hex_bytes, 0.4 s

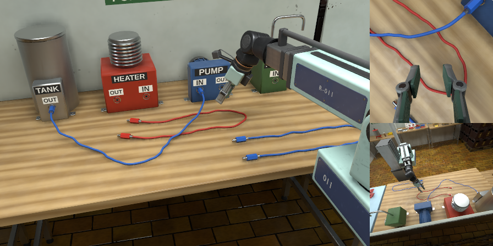R 118 578 1100, -38 90 22, 49 0 87, 36. Base. Camera 684, -1 53 85, 100 2 0

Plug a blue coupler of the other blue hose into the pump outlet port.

6686DE7699968084B69F4800800800
